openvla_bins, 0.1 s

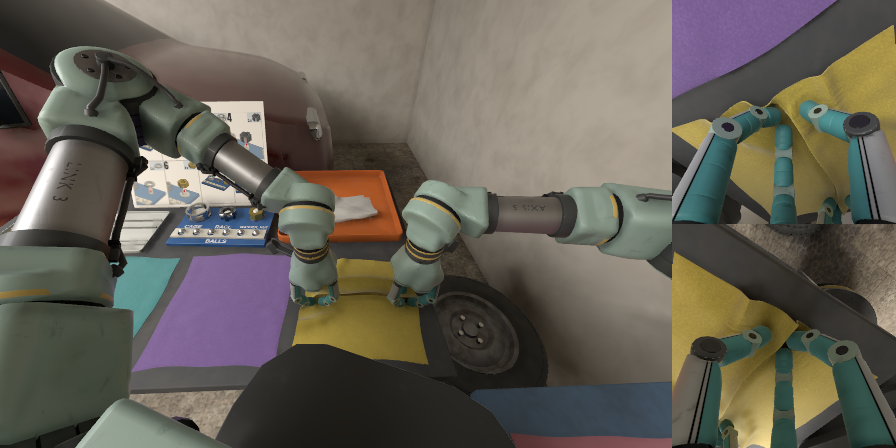R 147 156 523, 1 74 68, 3 68 -73, 15, tips 0 -23 148, 10 6 146, -10 6 147. L -41 155 525, 0 73 69, -4 -68 73, 16, tips 0 25 148, 10 -6 147, -10 -6 147. Base. Head 18 42. Camera 483, 0 -74 -67

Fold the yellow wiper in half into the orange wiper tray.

128 128 128 128 128 128 22 128 128 128 128 128 128 128 128 128 128 128 129 129 128 128 24 128 128 128 128 128 128 128 128 128 128 128 128 128 128
